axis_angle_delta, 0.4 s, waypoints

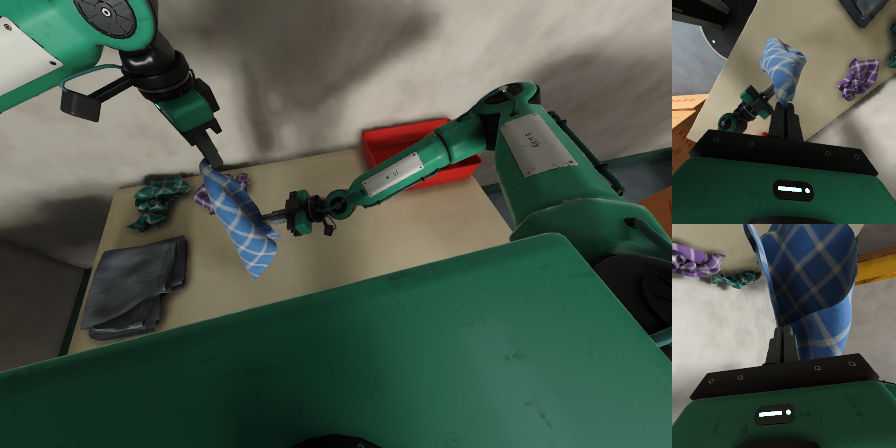R 469 84 274, 20 93 -31, -98 21 1, 2. L 463 119 510, -1 0 -100, 87 49 -1, 2. Base. Head -14 60. Camera 121 -16 800, 48 -12 -87, -25 -97 0

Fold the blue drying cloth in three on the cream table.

right position: 0.2 -1.9 0.8; rotation: -0.84 0.06 0.53 2.4; gripper: 0.0
left position: 0.4 0.4 0.0; rotation: -0.01 0.02 1.00 5.7; gripper: 0.4
base: 0.0 0.0 0.0
